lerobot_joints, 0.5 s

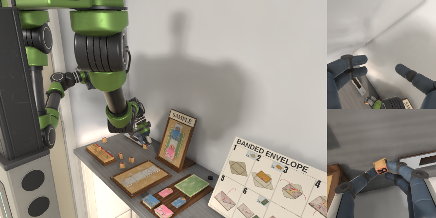R joints -41 31 55 -29 -104 -35, 549 103 43, 25 9 -96, 17 98 13, 14, tips 0 -16 145, 12 18 147, -12 13 146. L joints 46 -19 139 87 -63 79, 474 365 377, 93 11 -35, 34 -63 70, 48, tips 0 33 129, 12 -32 131, -12 -32 131. Torso joints 698. Base. Camera -319 -789 727, 70 62 -36, 66 -75 0
{"right_j1.pos": -41.4, "right_j2.pos": 30.8, "right_j3.pos": 54.5, "right_j4.pos": -29.5, "right_j5.pos": -103.9, "right_j6.pos": -35.4, "right_grip.pos": 11, "right_thumb_x.pos": 0.0, "right_thumb_y.pos": -15.9, "right_thumb_z.pos": 145.1, "right_index_x.pos": 11.5, "right_index_y.pos": 17.9, "right_index_z.pos": 146.8, "right_middle_x.pos": -11.5, "right_middle_y.pos": 12.8, "right_middle_z.pos": 145.6, "left_j1.pos": 45.5, "left_j2.pos": -19.2, "left_j3.pos": 139.1, "left_j4.pos": 86.7, "left_j5.pos": -62.8, "left_j6.pos": 79.1, "left_grip.pos": 38, "left_thumb_x.pos": 0.0, "left_thumb_y.pos": 32.8, "left_thumb_z.pos": 129.4, "left_index_x.pos": 11.5, "left_index_y.pos": -31.9, "left_index_z.pos": 130.6, "left_middle_x.pos": -11.5, "left_middle_y.pos": -31.9, "left_middle_z.pos": 130.6, "t1.pos": 698.0, "forward.pos": 0.0, "left.pos": 0.0, "turn_left.pos": 0.0}

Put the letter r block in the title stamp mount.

{"right_j1.pos": -43.3, "right_j2.pos": 15.2, "right_j3.pos": 82.9, "right_j4.pos": 0.7, "right_j5.pos": -109.0, "right_j6.pos": 2.5, "right_grip.pos": 0, "right_thumb_x.pos": 0.0, "right_thumb_y.pos": -13.2, "right_thumb_z.pos": 144.4, "right_index_x.pos": 11.5, "right_index_y.pos": 14.0, "right_index_z.pos": 145.6, "right_middle_x.pos": -11.5, "right_middle_y.pos": 12.7, "right_middle_z.pos": 145.6, "left_j1.pos": 45.5, "left_j2.pos": -19.1, "left_j3.pos": 139.0, "left_j4.pos": 86.7, "left_j5.pos": -62.7, "left_j6.pos": 79.2, "left_grip.pos": 38, "left_thumb_x.pos": 0.0, "left_thumb_y.pos": 32.4, "left_thumb_z.pos": 129.1, "left_index_x.pos": 11.5, "left_index_y.pos": -31.3, "left_index_z.pos": 130.3, "left_middle_x.pos": -11.5, "left_middle_y.pos": -31.3, "left_middle_z.pos": 130.3, "t1.pos": 698.1, "forward.pos": 0.1, "left.pos": 0.1, "turn_left.pos": 0.0}
